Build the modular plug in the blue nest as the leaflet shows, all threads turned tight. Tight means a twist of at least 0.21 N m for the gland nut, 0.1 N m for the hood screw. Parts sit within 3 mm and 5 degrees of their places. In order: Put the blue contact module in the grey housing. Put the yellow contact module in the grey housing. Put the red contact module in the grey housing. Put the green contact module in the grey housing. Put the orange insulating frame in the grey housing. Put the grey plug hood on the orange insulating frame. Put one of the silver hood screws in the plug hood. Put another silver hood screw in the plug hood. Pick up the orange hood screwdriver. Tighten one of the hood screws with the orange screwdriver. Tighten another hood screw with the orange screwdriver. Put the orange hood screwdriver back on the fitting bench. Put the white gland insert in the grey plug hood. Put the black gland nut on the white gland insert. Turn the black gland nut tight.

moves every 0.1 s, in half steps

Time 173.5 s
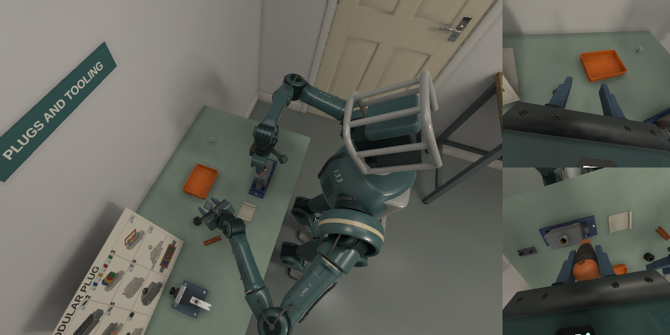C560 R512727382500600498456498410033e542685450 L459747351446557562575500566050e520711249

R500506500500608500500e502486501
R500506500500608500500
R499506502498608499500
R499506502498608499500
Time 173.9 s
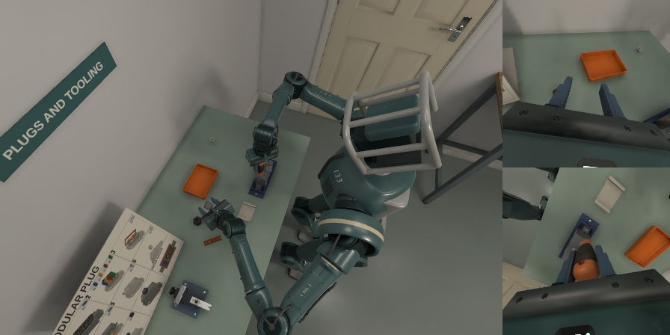C560 R512727381500600499405499468033e542683450 L459747351446557562575500566050e520711249

R500506500500608500500
R500506500500608500500
R500506500500606500500
R500506500500606500500
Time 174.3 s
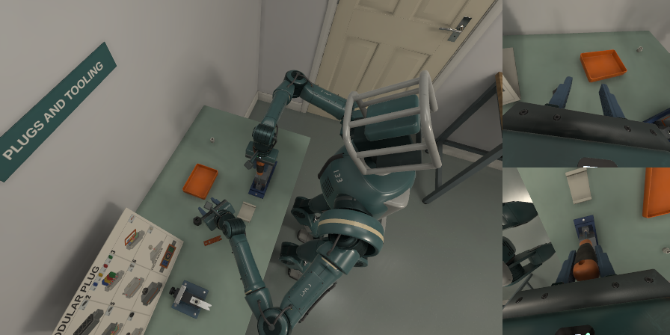C560 R512727382500600499410500544033e542681449 L459747351446557562575500566050e520711249

R500506500500608500500
R500506500500608500500
R500506500500608500500
R500506500500608500500e503488503
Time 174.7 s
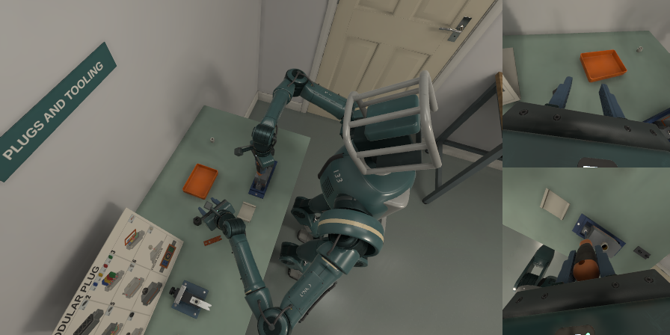C560 R512727381501600500467501595033e543679449 L459747351446557562575500566050e520711249

R500506500498608499500
R500506500498608499500
R501506498500608500500
R501506498500608500500e504482499
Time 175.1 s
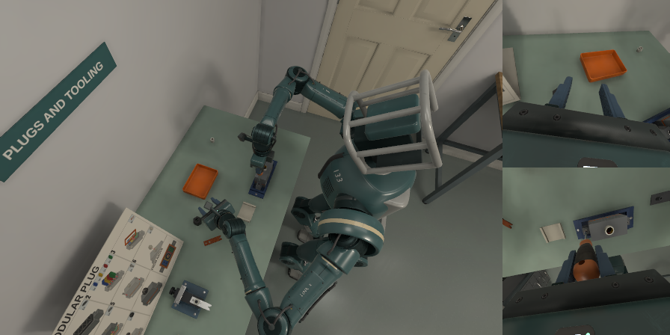C560 R512727381501600499544500590033e543676449 L459747351446557562575500566050e520711249

R501506498498608499500
R500506500498606499500
R500506500498606499500
R501508498498608499500
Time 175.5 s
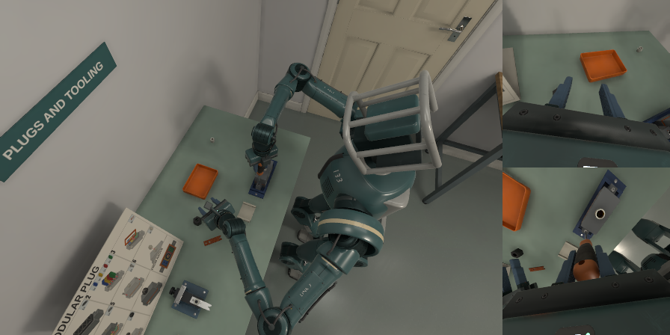C560 R512727381501600498594499533033e544673449 L459747351446557562575500566050e520711249

R499508497500602500500
R499508497500564500500
R500508500498524499500
hold
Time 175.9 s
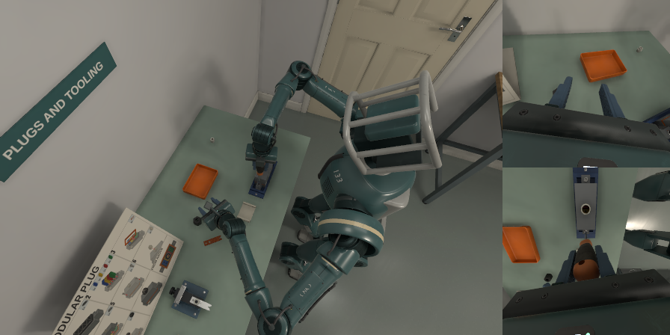C560 R512727381501600498599498486033e545671449 L459747351446557562575500566050e520711249

hold
R500498500
R498492499500494500500
R500490500500458500500
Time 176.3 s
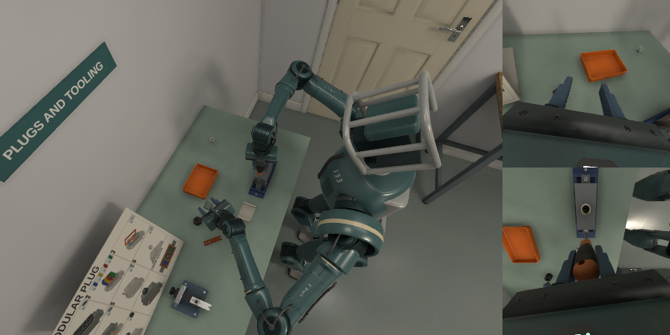C560 R512726381501600498599498488033e545670449 L459748351446557562575500566050e520712249

R501494498500418500500
R500498500500398500500
R500500500500394500500
R500500500500394500500
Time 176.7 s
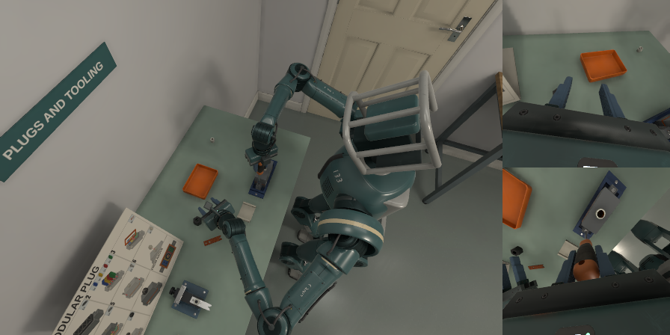C560 R512726381502600498585499553033e544673449 L459747351446557562575500566050e520711249

R500500500500394500500
R500500500500394500500
R500500500500396500500
R500500500500396500500
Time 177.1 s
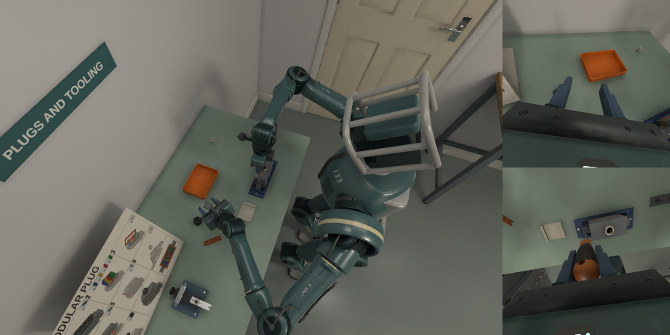C560 R512726381502600499523501597033e543677449 L459747351446557562575500566050e520711249

R500498500500394500500
R500498500500394500500
R500500500500394500500
R500500500500394500500
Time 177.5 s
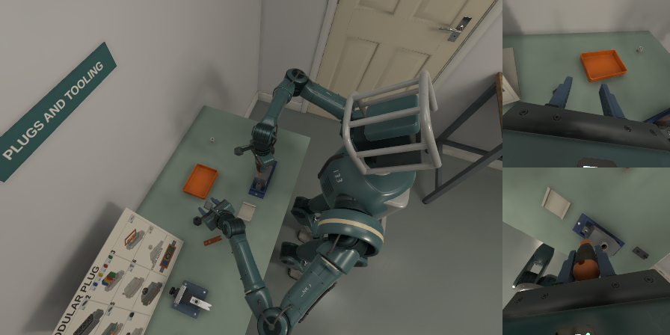C560 R512726381501600499448501585033e542679449 L459747351446557562575500566050e520711249

R500500500500394500500
R500500500500394500500
R500500500500394500500
R500500500500394500500
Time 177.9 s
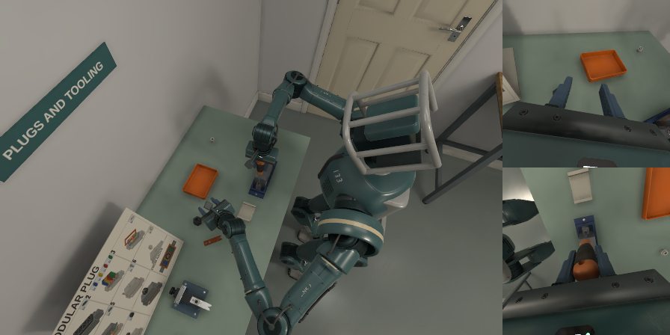C560 R512726381500600499403500523033e542682449 L459747351446557562575500566050e520711249

R500500500500394500500
R502500501500394500500
R502500501500394500500
R500500500500394500500
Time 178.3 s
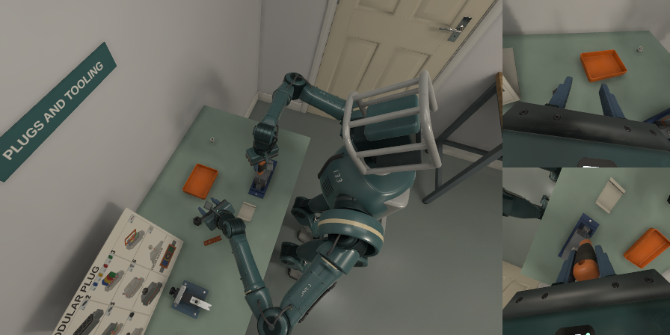C560 R512726382500600498415499447033e542684450 L459747351446557562575500566050e520711249

R500498500502394501500
R500498500502394501500
R501500498500402500500
R500504500500438500500
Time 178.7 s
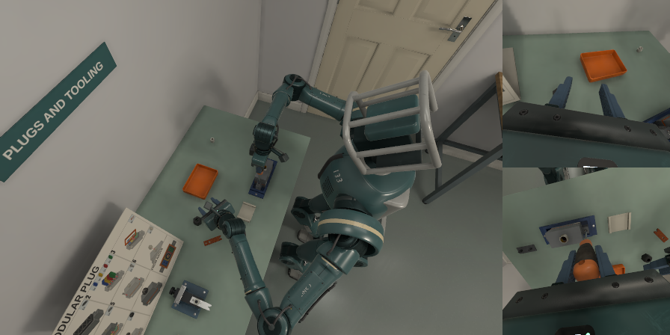C560 R512726382500600498475498403033e542686449 L459747351446557562575500566050e520711249

R500508500500476500500
R500510500
R500510500500508500500
R500506500500546500500
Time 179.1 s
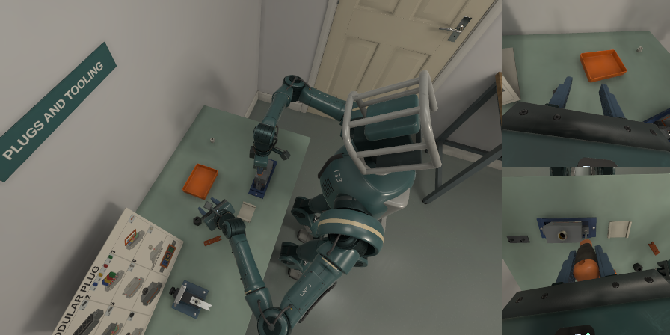C560 R512727382500600498484498401033e542687450 L459747351446557562575500566050e520711249

R500506500500586500500
R500506500498606499500
R500506500498610499500e502488501
R500506500500612500500
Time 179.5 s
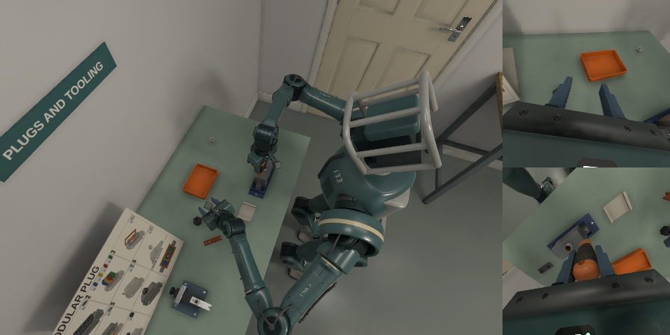C560 R512727382499600499424499435033e542685450 L459748351446557562575500566050e520712249

R500506500500612500500
R500506500498612499500
R499506502498612499500
R500506500498612499500
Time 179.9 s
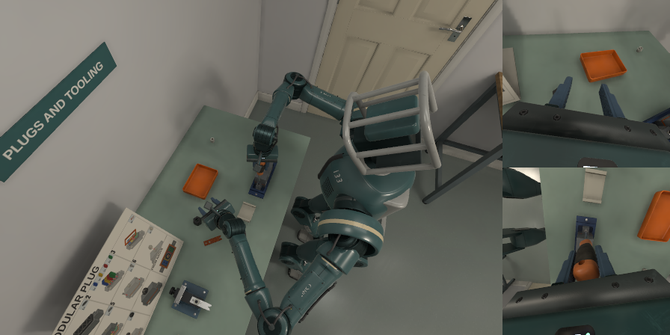C560 R512727382500600499401500511033e542683449 L459747351446557562575500566050e520712248

R500506500500612500500
R500506500500612500500
R500506500500612500500
R500506500498612499500
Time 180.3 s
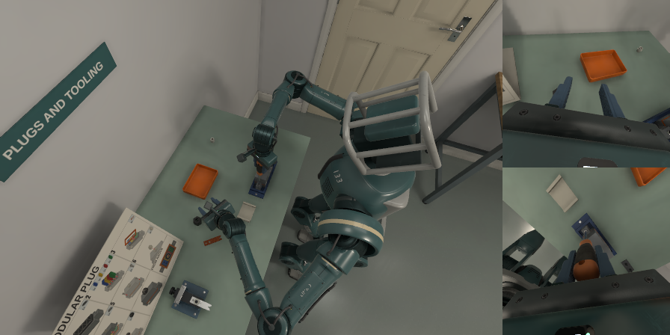C560 R512727381500600500439501579033e542681449 L459747351446557562575500566050e520712248

R500506500498604499500
R500506500498568499500
hold
R500506500500510500500
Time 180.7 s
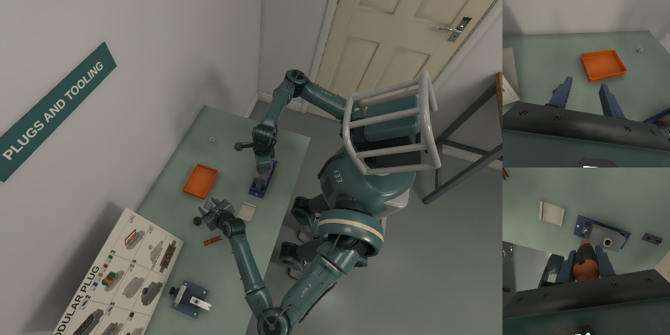C560 R512727382501600499482501598033e543681449 L459747351446557562575500566050e520712248

hold
hold
R500506500499498497500 L503488509501498492500
R500506500499492497500 L506476519501496484500
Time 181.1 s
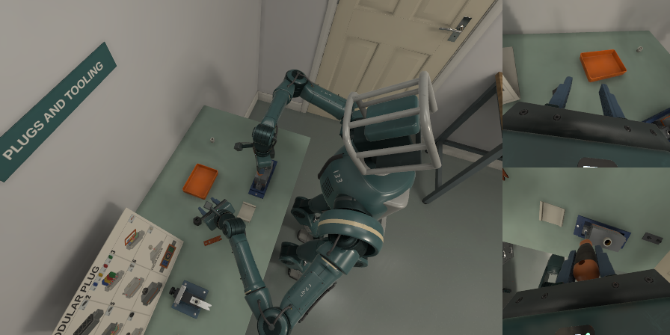C560 R512727382501600499482501598033e543681449 L459747352447558561575498567050e519712249

R500506500500488500500 L510476533500494475500
R501502498500488500500 L514484540501490466500
R500478500 L517488545501490465500
R499450502500498500500 L519486544501490465500e463490547
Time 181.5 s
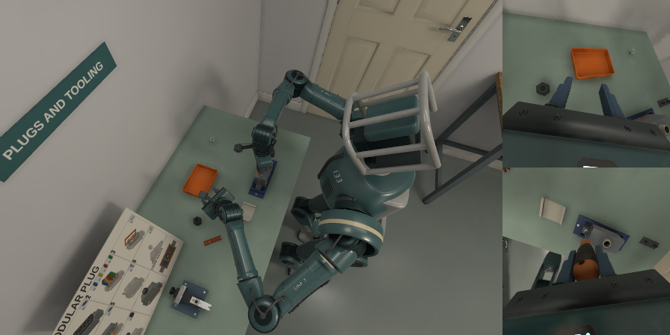C560 R512726381501600499475501597033e542680449 L462743360457569559568482571050e512711257

R494434517501496509500 L519484544501490465500e465490549
R489438532503490516500 L519484544501490465500
R482462549505486523500 L518486546501490465500
R479484558506484527500 L517484545501490465500
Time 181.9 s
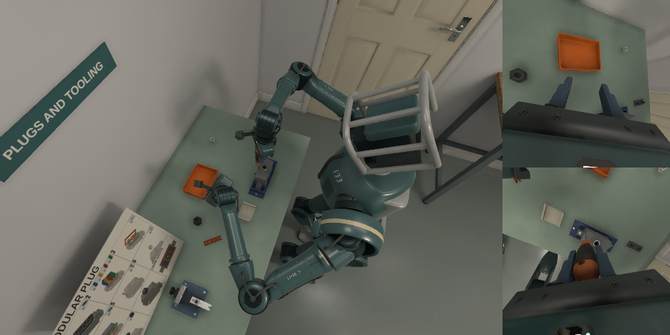C560 R510714388490600501469496595033e547674453 L466739369472578557555465576050e505710268

R477498562505484529500 L519484544501490465500
R477498562505484529500 L519484544501490465500
R478498560507482530500 L518482546501490465500
R479496558507482530500 L518482546501490465500
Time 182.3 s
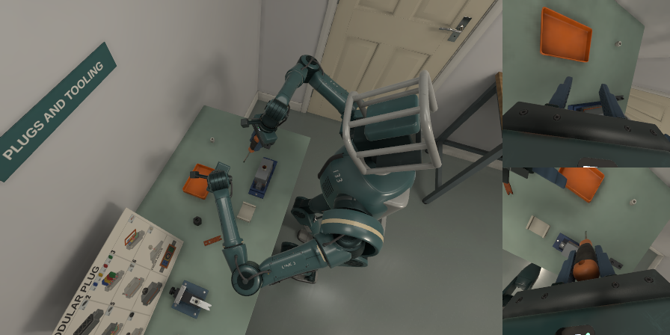C560 R505713401468595503460483590033e556675465 L470736379490583556538451579050e500709280

R479496558507482530500 L518480546501490465500
R478496560505484529500 L519482544501490465500
R478496560505484529500 L518482546503490465500
R479496558505482531500 L518482546503490465500
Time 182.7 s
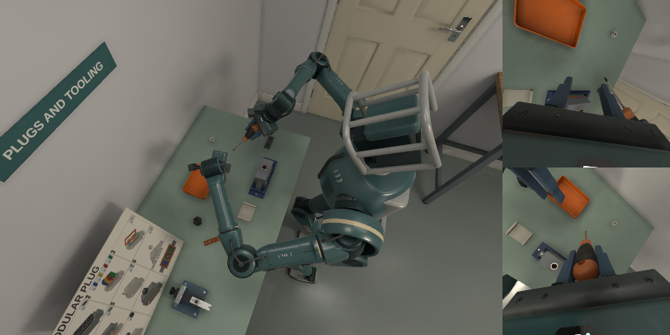C560 R500713414447585502454470584033e568680476 L475732389508582556517443580050e497708291

R479496556506482532500 L518480546501490465500
R482496553506484527500 L518478546501490465500
R487508538504488520500 L517478545501490466500
R492520523503494511500e533512515 L517480545501488466500
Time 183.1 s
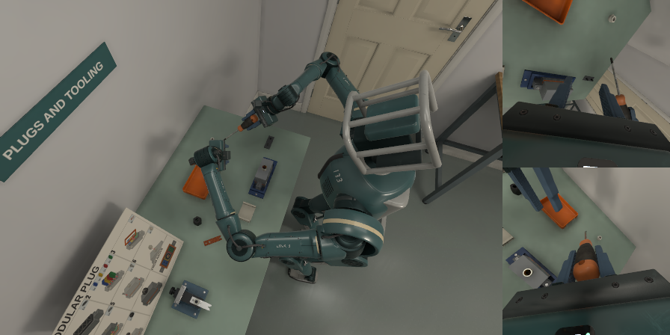C560 R496713425431573498453457577033e581685483 L479727399525578558496441581050e496707302

R497518509501498504500 L518480546501488465500
L518478546503490465500
L517478545503490465500
L517478545501490465500
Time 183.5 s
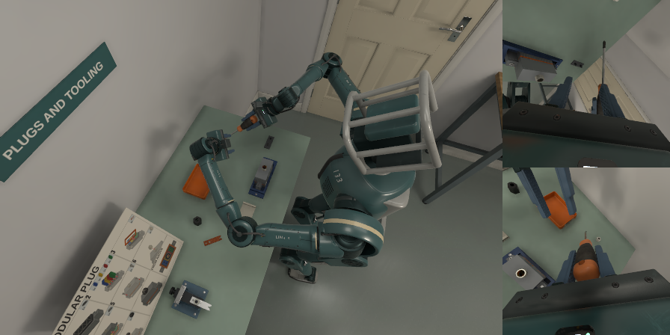C560 R496715427430571498453456576033e583686484 L482723409540568561474444579050e497706313

L516478547501490465500
L515478545502490467500
L513482538503492472500
L508486526501494479500
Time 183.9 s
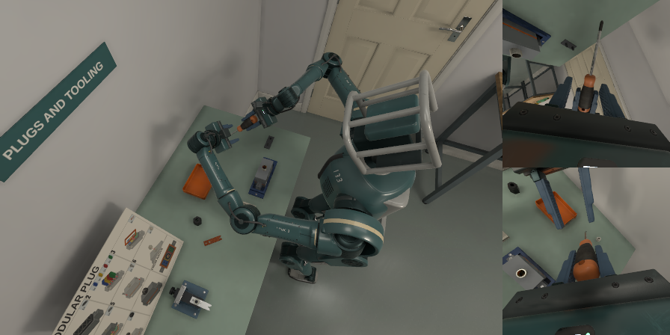C560 R496715427430571498453456576033e583686484 L486719418551557565456453576050e499705322

L504492514499496489500
hold
hold
hold
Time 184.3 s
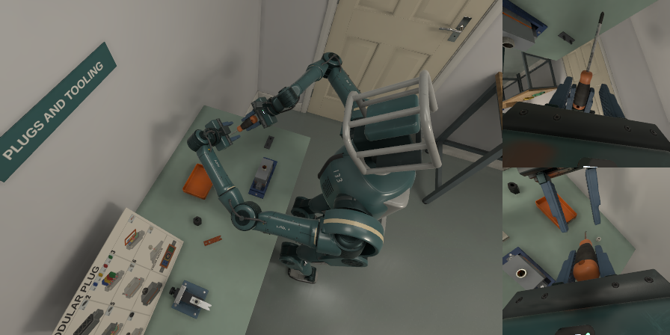C560 R496715427430571498453456576033e583686484 L486717420553554565452455576050e499705324

L513514517
L527528534501500498500
L533532540
L527526534
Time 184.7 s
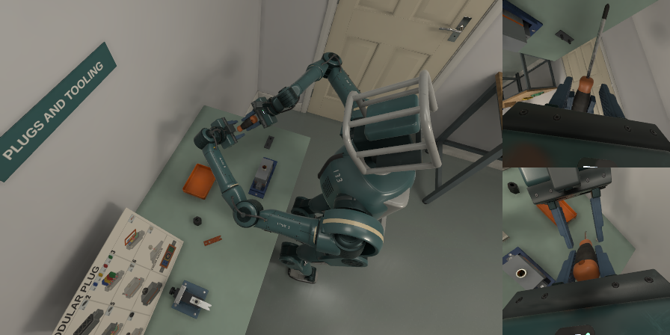C560 R496715427430571498453456576033e583686484 L492723427553554566452455575050e501707327

L517516518
hold
hold
L498498499
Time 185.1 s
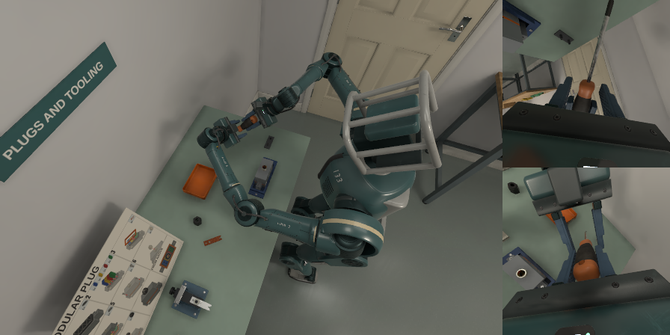C560 R496715427430571498453456576033e583686484 L493724428553554566452455575050e502709328

L500498500500502500460
L500500500500502500460
L500500500500500500460
L500500500500498500462
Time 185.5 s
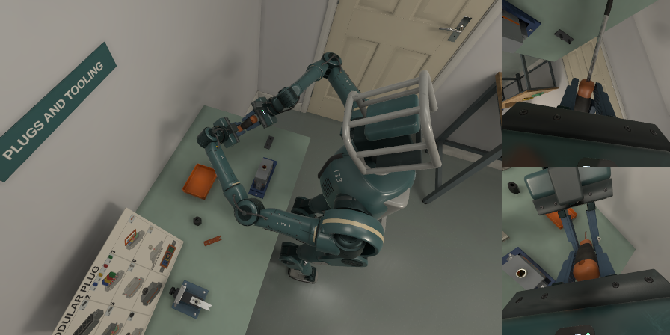C560 R496715427430571498453456576033e583686484 L493724428553554565452455576027e502708329

hold
L500500500500500500500
hold
hold
R500498500500500500517
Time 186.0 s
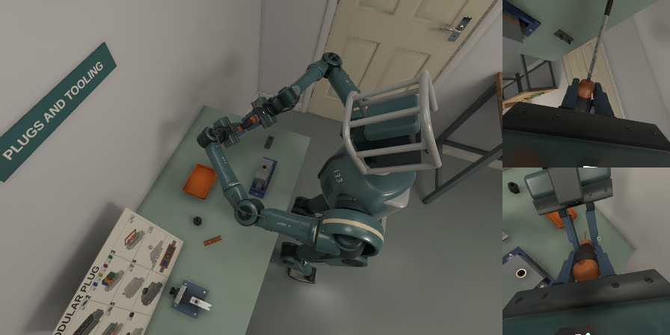C560 R496715427430571498453456576033e583686484 L493724428553554565452455576026e502708329

hold
hold
hold
hold
hold
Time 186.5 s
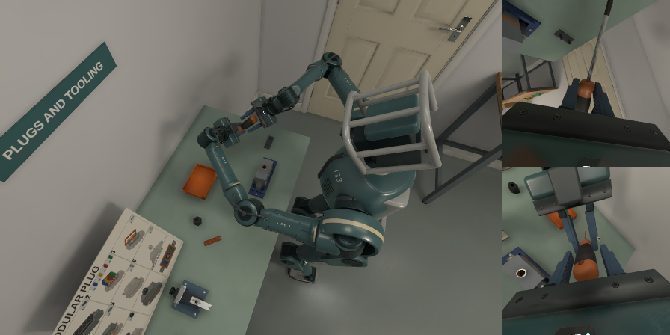C560 R496715427430571498453456576050e583686484 L493724428553554565452455576026e502708329

R508492501
R523478501
R539462502
R550450502
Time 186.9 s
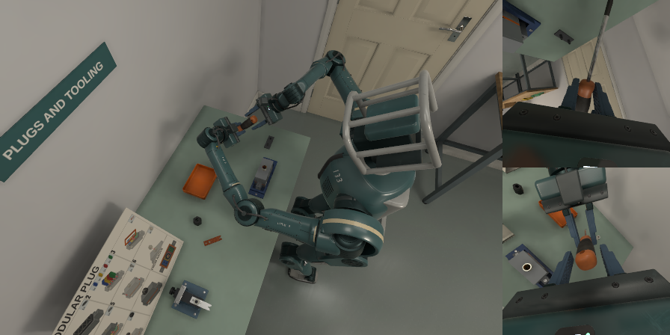C560 R502709427430571498453456576050e586684485 L493724428553554565452455576026e502708329

R548450501 L500498487499500502500
R537460502 L499492464496502505500
R529478514498500499500 L496496435491504508500
R526498536496500501500 L497508408488504511500
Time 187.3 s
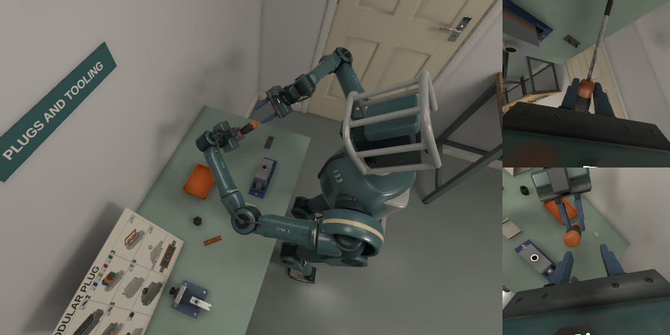C560 R510702429430571497453456576050e593682486 L492723418552559562455456578026e499709322

R531516559492498499500 L497520394487506513500
R539528578490496499500 L497522387485506514500
R543536588487496500500 L497522387485506514500
R542544590485496499500 L497522389485506514500
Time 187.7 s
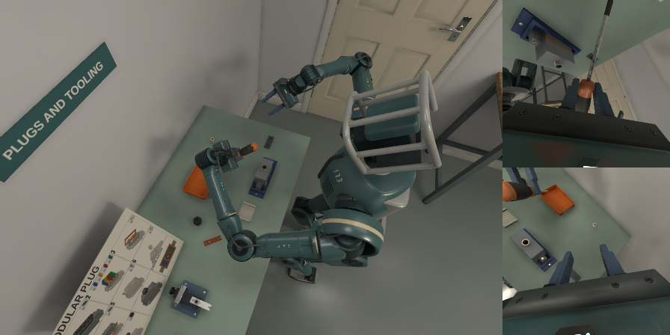C560 R518708446430571490451463579050e616688488 L492728394546570554463460584026e497710302

R525556576482496498500 L497522389485506514500
R500574552475494498500 L495522389485506514500
R468582519473492499500 L495522387485506512500
R444578484475492500500 L495522387485506512500
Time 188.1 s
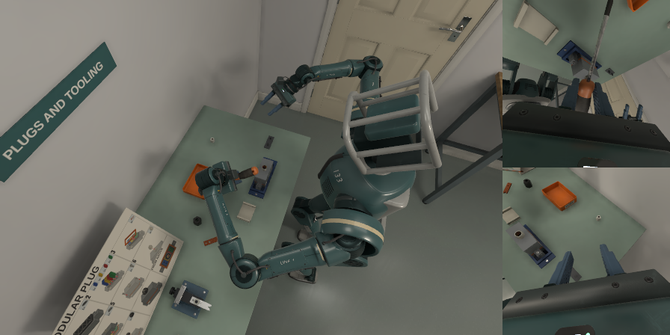C560 R516724455431568474447477582050e628691486 L490732370540580545470466589026e499709283

R432572458477492499500 L495520389485506514500
R428568449477494499500e414516512 L495520389485506514500
R426566448477494499500e408516505 L495520389485506514500
R426564448479494499500e406524498 L495520389485506514500
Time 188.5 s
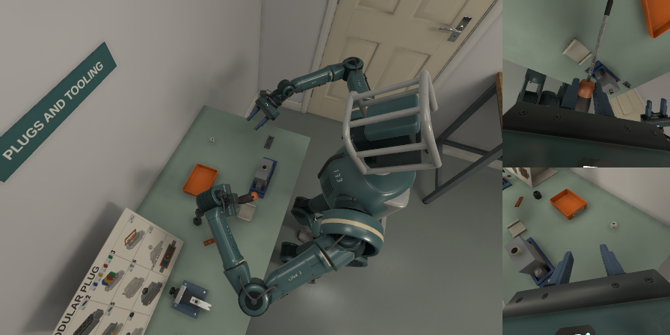C560 R500739444433562459443492581050e610694488 L489737346533588534477473593026e506707266

R433558453481494500500 L495518389485506512500
R449546462485496499500 L495518389485506512500
R468528475489498501500 L495518389485506514500
R485510489 L495518389485506514500
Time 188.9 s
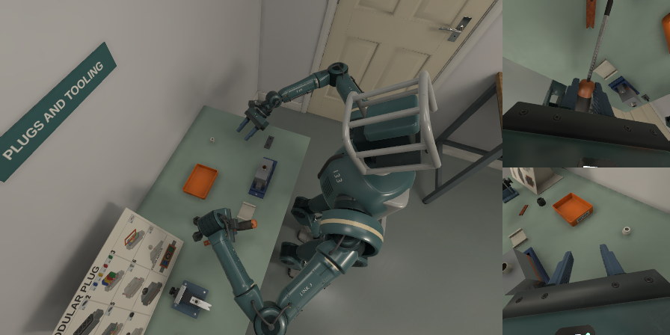C560 R490748438434558451440500580050e597700487 L488741322525594523484481597026e516704251

L494518391487504515500
L494518391487504515500
R503500499 L495520389485506514500
L493518388485506514500
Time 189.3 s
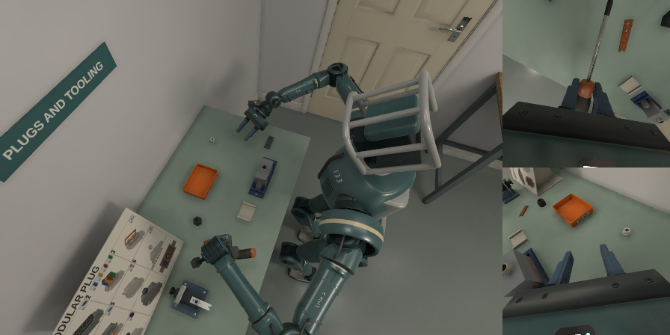C560 R490747438434557451441500580050e596700487 L486745298515598512489490599026e529699238

L495518389485504514500
L494518391487504515500
L494518391487506515500
L493518388484504516500
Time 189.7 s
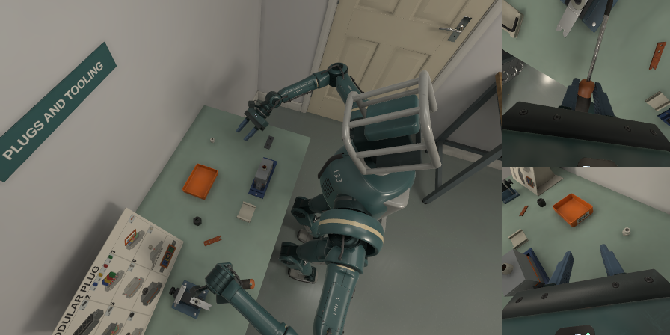C560 R490747438434557451441500580050e596700487 L485749274504600501494499600026e543692230

L493534405487504513500
L495562433491502510500
L498576461
L499570485497500503500
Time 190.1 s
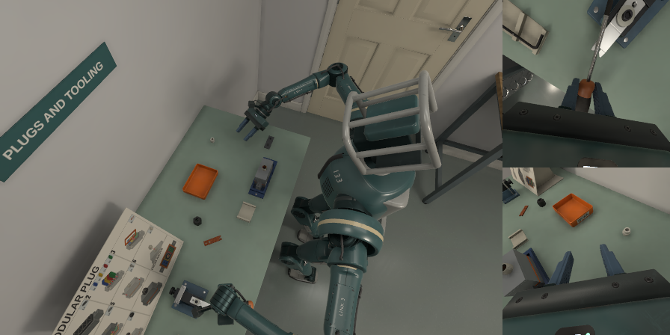C560 R490747438434557451441500580050e596700487 L484762261498600495495505600027e549688228

L499546497498524499500
L501522503499568496500
L501508504500598494500
L499502504497608495500
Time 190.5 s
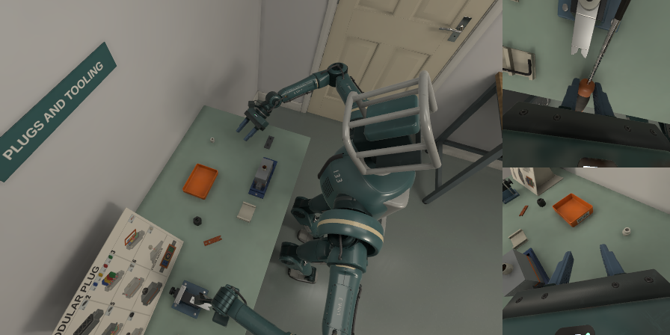C560 R490747438434557451441500580050e596700487 L484766261498600495546505589026e548689228

L499498502497608495500
L500498500497608495500
L500498500497606495500
L500498500497606495500
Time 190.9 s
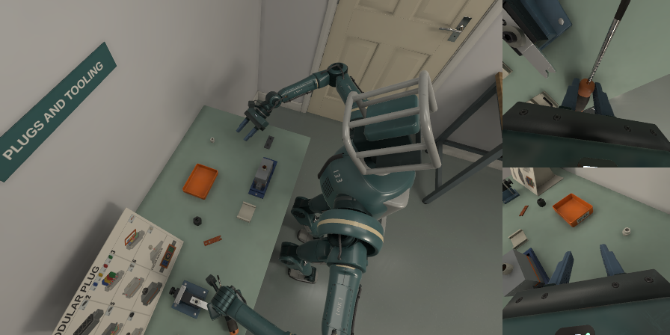C560 R490747438434557451441500580050e596700487 L484766261498600495596503529026e548689229

L500500500497608495500
L500500500499608496500
L500510500499584496500
L501528498499540497500
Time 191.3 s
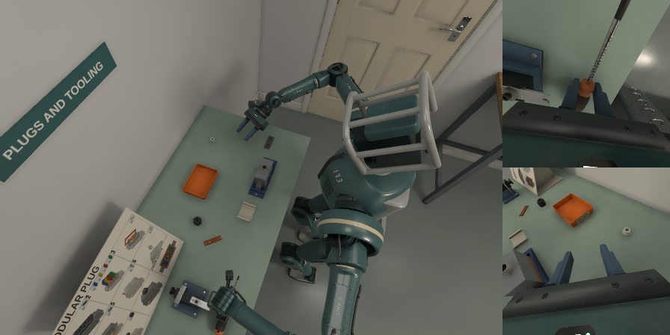C560 R490747438434557451441500580050e596700487 L484768261499600495593499464026e548689229

L500544500
L500546500500502500500
L500536500
L501518498
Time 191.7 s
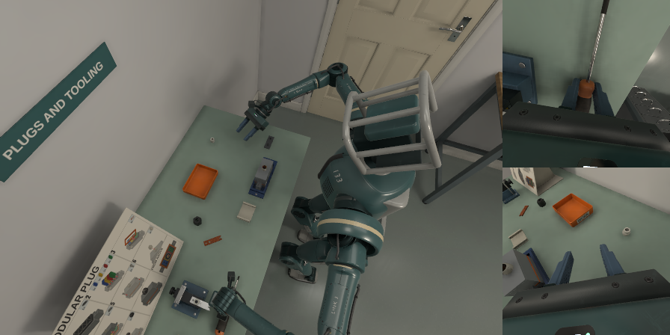C560 R490747438434557451441500580050e596700487 L484775261498600495592499462026e545691229

hold
R498500499
hold
R498500499500500500490 L501506498500500500519
hold
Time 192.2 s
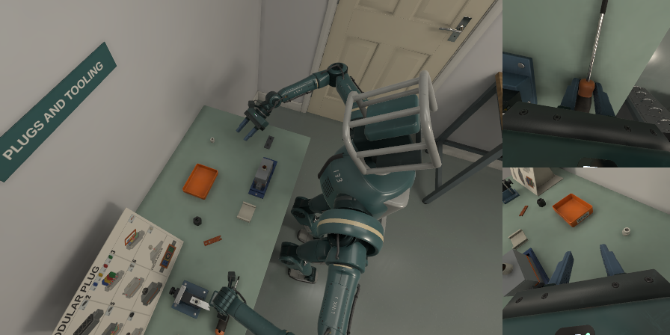C560 R490747438434557451441500580046e596701487 L484776261498600494592500462032e545691229

hold
L500498500503498499500
L500498500
L500498500500500500500
